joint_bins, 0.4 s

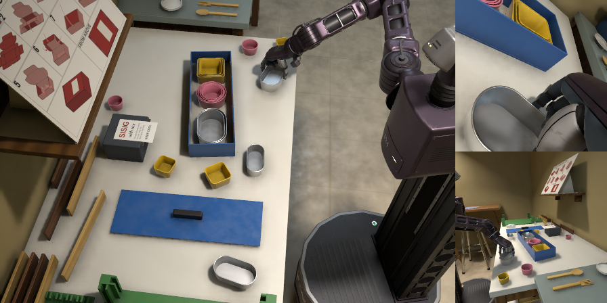R joints 81 111 -102 123 45 -50 67, 315 -479 40, 0 0 -100, 82 -58 0, 45, tips 13 0 105, 13 77 106, 5 37 60, -8 34 54, -18 33 49. Torso joints 592. Base. Camera 636 701 1196, -9 -60 -79, -99 14 0

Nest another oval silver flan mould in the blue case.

129 121 153 135 149 109 114 94 128 130 127 128 127 128 128 128 125 128 128 127 128 128 127 128 128 128 128
